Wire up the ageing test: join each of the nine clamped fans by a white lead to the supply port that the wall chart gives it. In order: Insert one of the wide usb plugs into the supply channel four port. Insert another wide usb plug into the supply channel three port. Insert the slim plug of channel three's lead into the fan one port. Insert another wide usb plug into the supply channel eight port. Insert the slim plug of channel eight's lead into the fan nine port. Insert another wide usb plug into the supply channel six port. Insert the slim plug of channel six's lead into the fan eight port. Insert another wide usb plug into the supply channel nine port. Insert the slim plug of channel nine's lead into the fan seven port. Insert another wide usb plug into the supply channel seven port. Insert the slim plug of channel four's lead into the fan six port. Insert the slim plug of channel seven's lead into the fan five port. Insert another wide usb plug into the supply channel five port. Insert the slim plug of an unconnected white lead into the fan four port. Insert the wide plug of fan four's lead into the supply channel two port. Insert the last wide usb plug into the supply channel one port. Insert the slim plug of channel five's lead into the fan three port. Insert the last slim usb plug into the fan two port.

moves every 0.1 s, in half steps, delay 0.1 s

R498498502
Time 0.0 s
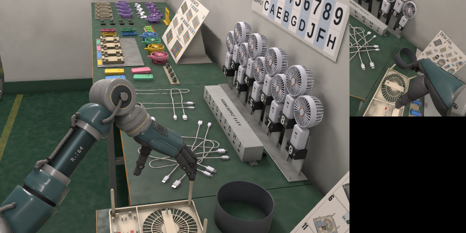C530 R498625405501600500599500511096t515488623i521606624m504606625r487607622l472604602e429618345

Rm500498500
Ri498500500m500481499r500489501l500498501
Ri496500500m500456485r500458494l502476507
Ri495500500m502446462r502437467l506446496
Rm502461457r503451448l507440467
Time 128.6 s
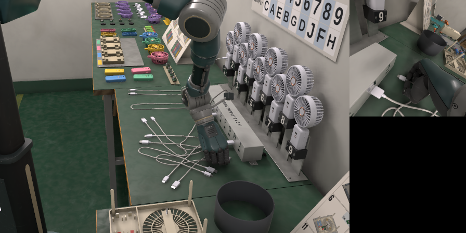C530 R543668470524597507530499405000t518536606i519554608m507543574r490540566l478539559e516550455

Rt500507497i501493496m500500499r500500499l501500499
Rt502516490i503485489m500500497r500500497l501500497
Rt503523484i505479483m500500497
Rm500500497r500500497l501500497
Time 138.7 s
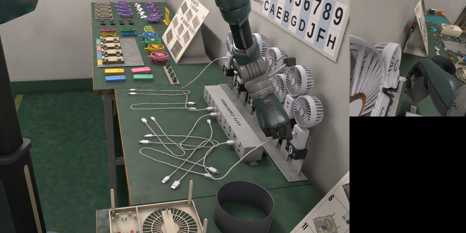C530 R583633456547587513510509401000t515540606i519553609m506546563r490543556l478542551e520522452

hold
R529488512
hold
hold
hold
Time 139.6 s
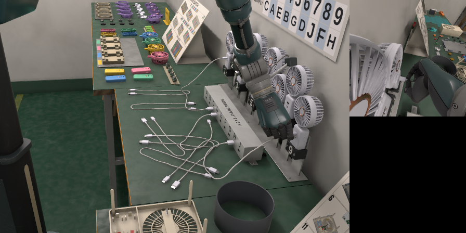C530 R584633456547587513510509401000t515540606i519553609m506546563r490543556l478542551e520522452

hold
R531488515
R531490515
hold
R531490517
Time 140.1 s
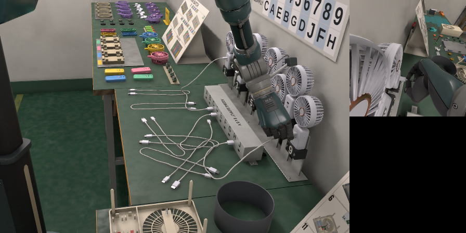C530 R584633456547587513510509401000t515540606i519553609m506546563r490543556l478542551e520523452

R531488517
R531486517
hold
R531488515
hold
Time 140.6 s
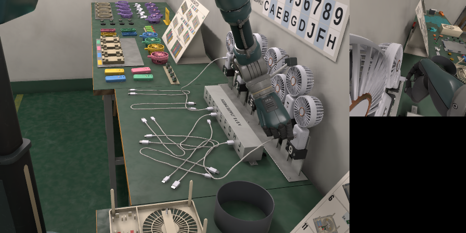C530 R584633456547587512509509401000t515540606i519553609m506546563r490543556l478542551e520523452

hold
hold
hold
R527488514i506476480
R513488511t506519486i505479483m500499501r500499501l501499501
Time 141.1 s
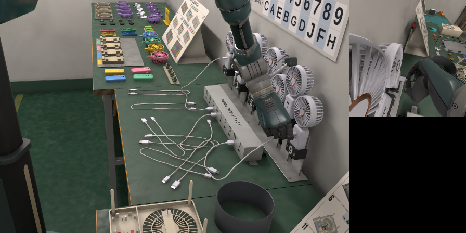C530 R584633456547587512509509401000t515540606i519553609m506546563r490543556l478542551e520523452

R497488508t504507495i502492492m500501503r500500503
R495488508t503493500i499507498m500497507r500498507l501497505
Rt503489501i499511499m500499506r500498508l500498505
Rt501487503i499511500
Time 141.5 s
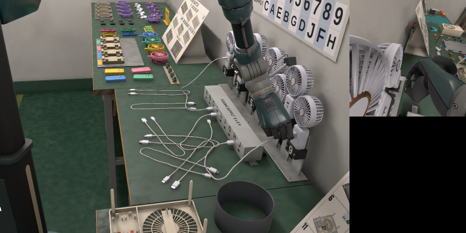C530 R584633457548587513510510401000t517540604i519556608m506545567r490542559l478540553e520520452

R494492501t500493501i499508500m500500502r500499503l500500502
R490488497t500498500m500500504l501500502
R482478496i500499500r500500501
R454478496498504504500l501500502
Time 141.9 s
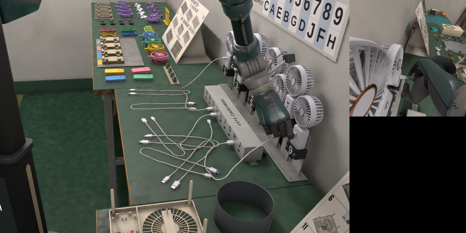C530 R583631458548587513511509401012t518528607i517567608m506544571r490540565l478539557e520518452

R420488495498510506500m500500501
R392502495497512508500
R376514496497514510500t500502500i500497500
R370520495497516512500t500502499i500497499
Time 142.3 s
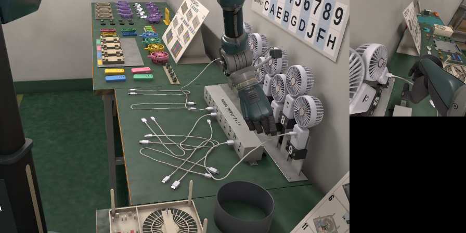C530 R568628456546589510505508400011t518528607i518566608m506543574r490540566l479539559e519511452

R370524495499518514500t501510496i502491496m500500498r500500498l500500498
R374536499498526520500t500502500i500499500m500500501r500499500l500500501
R385552504498536528500t500506498i501494498m500500499r500500499l500500499
R422574516501548538500t499496502i499502502m500500501r500500501l500500501
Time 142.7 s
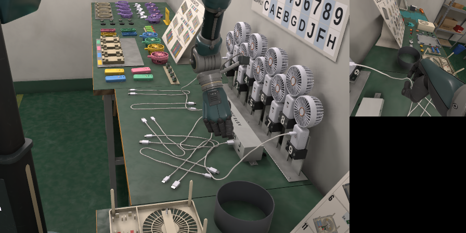C530 R544633455539592504493507401002t518534604i519560605m506543573r490540565l479539558e520513452

R462590523504556543500t500501499i500497499m500500499r500501500
R486594521507544533500t499496502i499503502m500500501r500500501
R493588513506526521500t500498501
R494568505503512508500
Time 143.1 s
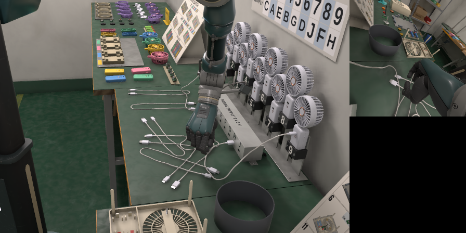C530 R529652459510599496455501411002t518534605i518559607m506543573r490540566l478539559e520532452

R496544502
R498520500
R498506498
R498500498500500500500
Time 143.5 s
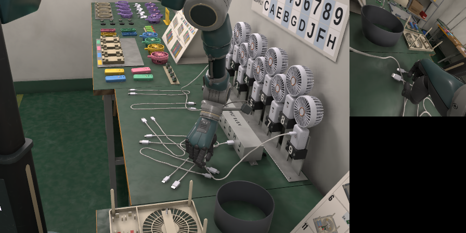C530 R528663460506600497450500413006t518532606i518562608m506543574r490540566l478539559e518543453

hold
hold
R504498496502496500500t500497500i500503500
R511500493502490502500t500496500i500504500
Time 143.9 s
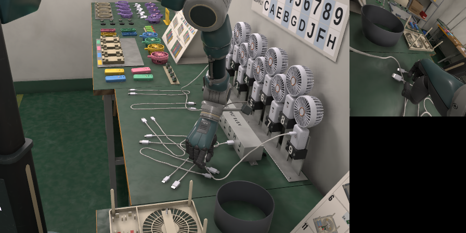C530 R528663459506600497450500413006t518532606i518562608m506543574r490540566l478539559e518543453

R519500488502482504500
R525502486501476506500
R530500482501472506500
R525502484502474504500
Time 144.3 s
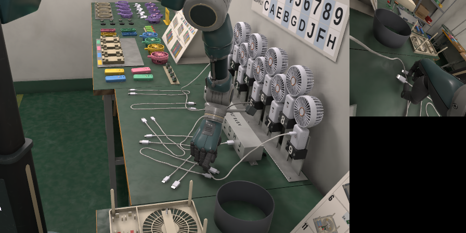C530 R532664457503600499461500408011t518528606i518566608m506543574r490540566l478539559e518543452

R521500486502480504500
R513500491502486502500
R506498497
R500498500500498500500
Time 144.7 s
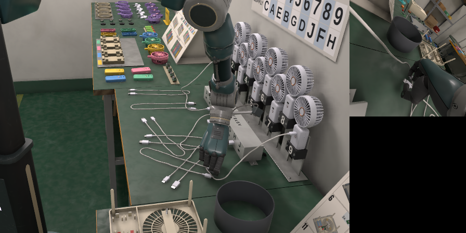C530 R537664455500600500476500403011t518528606i518566608m506543574r490540566l478539559e518543452

hold
hold
hold
R498500500
R498504500
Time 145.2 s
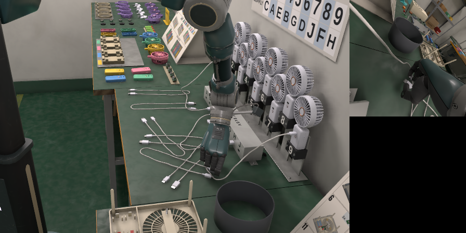C530 R538664455500600500477500403011t518528606i518566608m506543574r490540566l478539559e518543452

R498508500
R498510500
R498508500
R498508500
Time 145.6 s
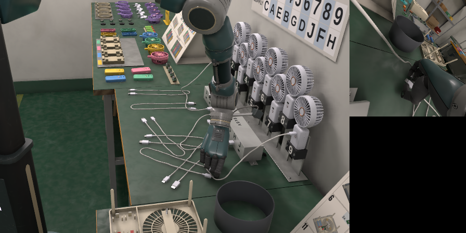C530 R538666455500600500477500403011t518528606i518566608m506543574r490540566l478539559e517545452

R498508500
R496508498
R496506498
R498504500
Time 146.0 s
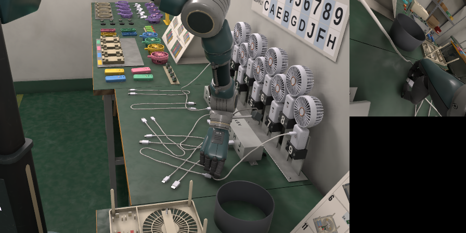C530 R538668454500600500477500403011t518528606i518566608m506543574r490540566l478539559e517547453

R498504500
R498508500
R498498500i499501500
Ri499501501
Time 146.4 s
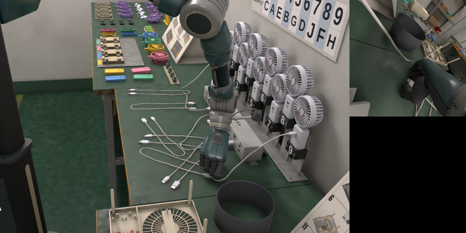C530 R538668454500600500477500403011t518528606i518565607m506543574r490540566l478539559e516548453

hold
hold
hold
hold
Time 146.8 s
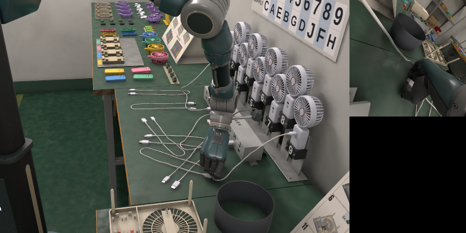C530 R538668454500600500477500403012t518528606i517566608m506543574r490540566l478539559e517547453

R497498510
R498496520
R496498526
R494498522
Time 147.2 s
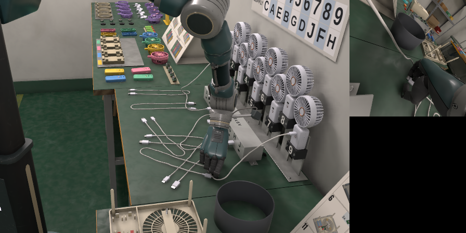C530 R538668456500600500477500403012t518528606i517566608m506543574r490540566l478539559e517548453

R489498517500502500500
R483498511500504500500
R477500506500504500500
R476500504500504500500
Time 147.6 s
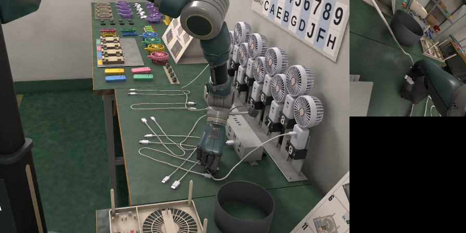C530 R535668461500600500475500403012t518528606i517566608m506543574r490540566l478539559e516549454

R478498500500504500500
R484498499500504500500
R490498499
hold
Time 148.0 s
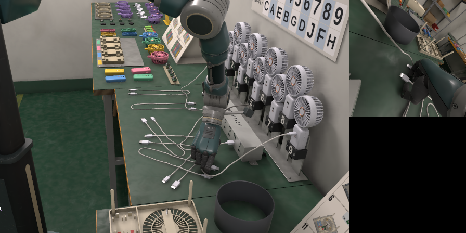C530 R532668461500600500472500404012t518528606i517566608m506543574r490540566l478539559e517548454

hold
hold
R496500500500506500500t500502500i500499500
R492500499500512500500t500507498i501493497m500500499r500500499l501500499
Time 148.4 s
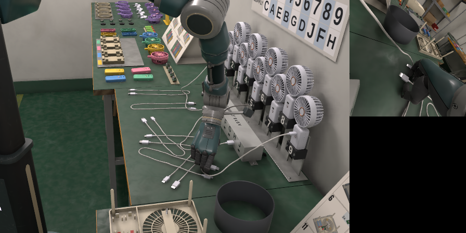C530 R531668461500600500472500404012t518528606i517566608m506543574r490540566l478539559e517548454

R490500499500514500500t500502500i500498500m500501500r500500499l501500500
R492498499502512500500t501504498i501496498m500500499
R494500499t501511495i502489495m500500498r500501498l500501498
R496502500500502498500t500499500i500499500m500500501r500500501l500500501
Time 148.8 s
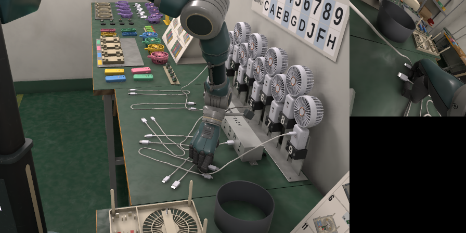C530 R530668461499600501463500407004t518534605i518561606m506543573r490540565l479539559e516548453

Rt500502500i500496500m500500499r500500498l500500499
R498500502500500500500t499494504i499506504m500500502r500500501l500500501
Ri499504502r500500501l500500501
hold
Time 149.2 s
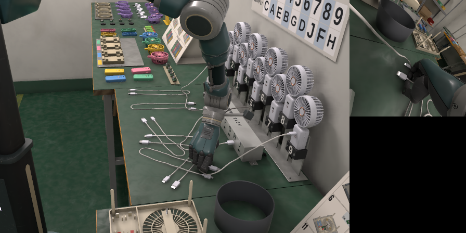C530 R530668461500600500463500407002t518534606i518559607m506543574r490540565l479539559e516549453

Ri499503501
Rt500498500
Ri500502501
R496504500
hold
Ri499502502
R498504498
Rt500500501
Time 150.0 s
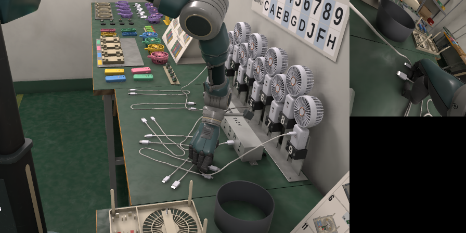C530 R530668461500600500463500407006t518532606i518561607m506543574r490540566l479539560e516549454

Ri499503502
hold
hold
Rt500504500i500498501
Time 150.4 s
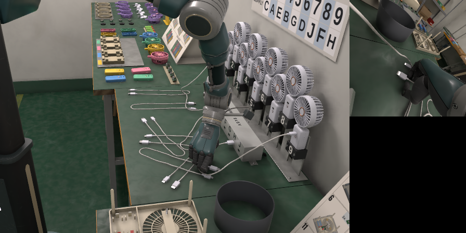C530 R530668461500600500463500407006t517532606i518562607m506543574r490540566l479539560e516549454

Rt500505500i500496501
hold
Ri500496501
Ri500496500
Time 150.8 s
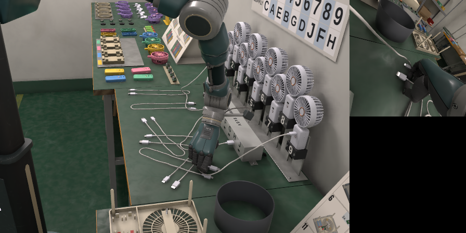C530 R530668461500600500463500407000t517536606i518559607m506543574r490540566l479539560e516549453

Rt500501500i500496500
R500506504t500502500i500496500
Rt500502500i500496501
Rt500502500
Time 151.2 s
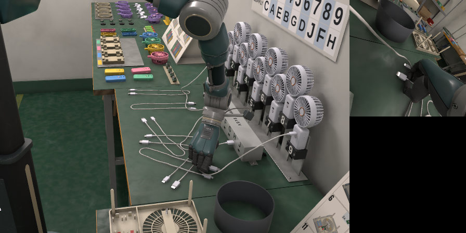C530 R530668460500600500463500407000t517538606i519555607m506543574r490540566l479539560e516549453

Rt501505497i501495498m500500499r500500499l500500499
Rt502515490i503486491m500500497r500500497l500500497
Rt504523483i505479484m500500497l501500497
R500502504t504523483m500500497r500500497
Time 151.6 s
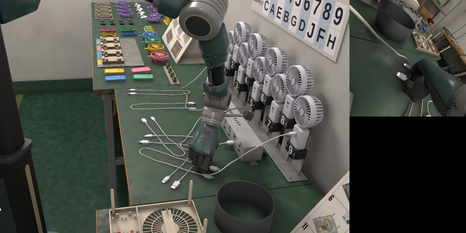C530 R530669460500600500463500407000t518540605i519554606m506543573r490540565l478539558e516549453

R498494504t504522484m500500497r500500497l501501498
R498486504t503520486i504481487m500500497l501500498
R498478502t503518488i504483489m500500497r500500497l500500498
R498474500t503514491i503486492m500500497l500500498
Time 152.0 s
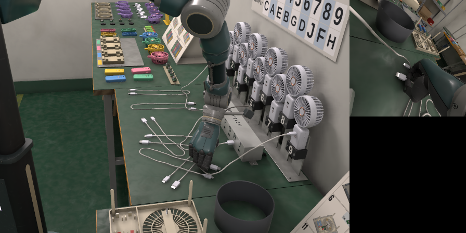C530 R530667461500600500463500407000t517540605i519553606m507543569r490540561l479540555e517548453

R498474498t502511494i502490495m500500497r500501497l500500498
R498476498t501508496i501492496m500500497l500501498
R498486500t501505498i501495498m500501498
Rt501504498i501497498m500501501r499501501l500501501
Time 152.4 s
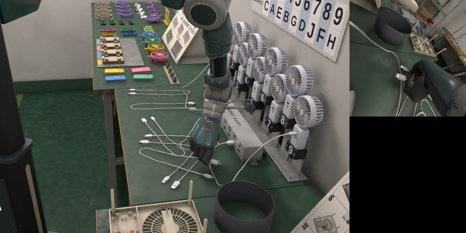C530 R530662461500600501463500407000t517539606i519553608m507544565r490541558l479540552e518542453

Rm500500503r500501502l500500502
Rm500500504r500500503l500500503
Rl501499502
R498498506500498500500m500500502
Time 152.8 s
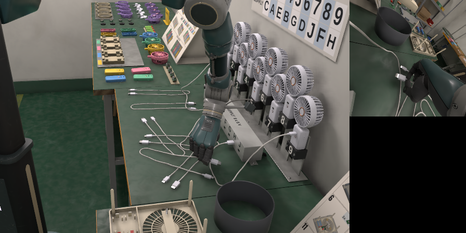C530 R530662461500600500463500407000t517539606i519554608m507544567r490542560l478540554e518542453

R500498524498492498500i500496498r500500501
R504496549497486494500l500500501
R505496579495476492500m500500501
R508496599493468489500
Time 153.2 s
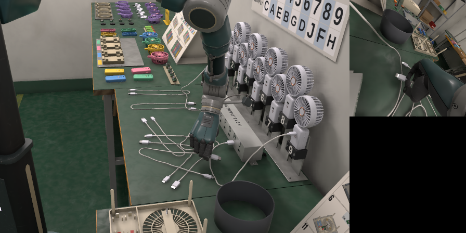C530 R531661468502600499470499405000t517539606i519554608m507544569r490541562l479540556e518544454

R507496607493466489500r500500501
R509496605495468490500
R508498599497470488500
R509502589497472488500m500500501
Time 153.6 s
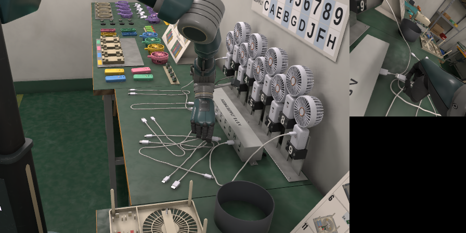C530 R534661491510599496494496400000t517539606i519554608m507544570r490541562l479540556e515555463

R510510575497478492500
R511514559499484494500
R507516537500490496500
R504514518500494496500
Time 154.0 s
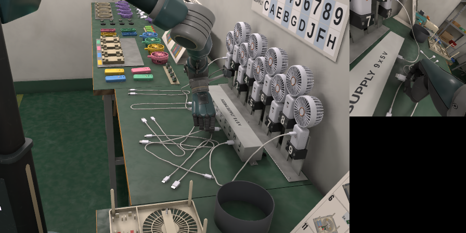C530 R536663506516599496508494401000t517539606i519554608m507544571r490541563l479540556e511563473

R501508506
hold
hold
R502496504496502498500
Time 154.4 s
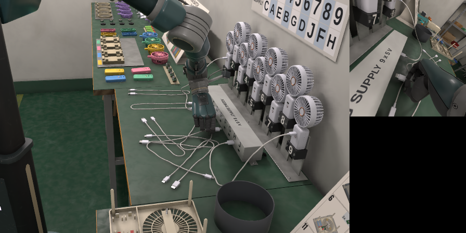C530 R537665508518598496510494401000t517539606i519554608m507544571r490541563l479540556e510566476

R505496506490502495500
R505496506492500497500
R504498502t501505498i501495498
R504498500t501504498i501496498
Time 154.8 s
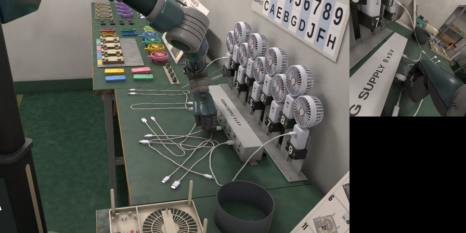C530 R539664509519598491509489401000t517539606i519554608m507544571r490541563l479540556e508567479

R502498498
R502498498
R502498500
R502498502
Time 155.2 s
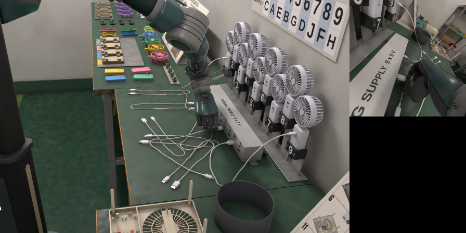C530 R540664509519598491509489401000t517539606i519554608m507544571r490541563l479540556e508567479

R502498500
R506498499
R508498501
hold
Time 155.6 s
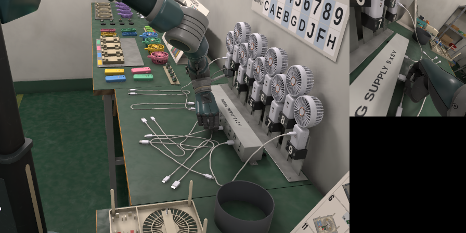C530 R540664509519598491509489401000t517539606i519554608m507544571r490541563l479540556e508567480

hold
hold
R506496499
R512496499
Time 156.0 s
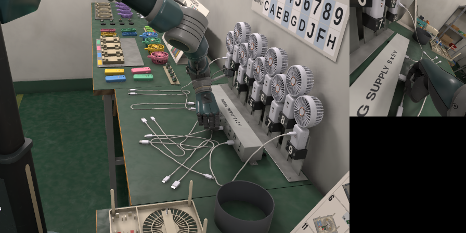C530 R541664510519598491509489401000t517540606i519554608m507544571r490541563l479540556e508568480

R516496501t502505497i501495497
R516494501
R518494502t502506497i501493496m500500499
R520494502
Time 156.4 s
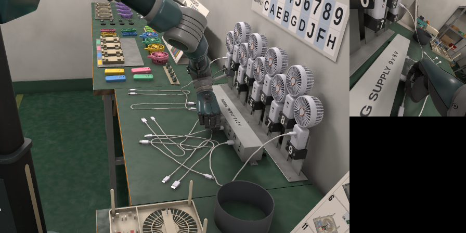C530 R541664510519598491510489401000t516540606i519554608m507544571r490541563l479540556e508568481

R520496502t503508496i502492496r500500499
R522498502
R516498501t503509495i502491495m500500499l500500499
R520498504500500498500
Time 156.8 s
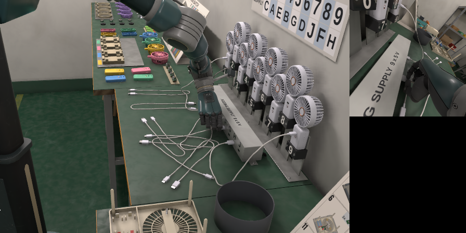C530 R542664510519598491509489401000t517540606i520554608m507544570r490541562l479540556e507568482

R524496504t501510494i499489493r500500499
hold
Rt501511493i498489493m500500499
hold
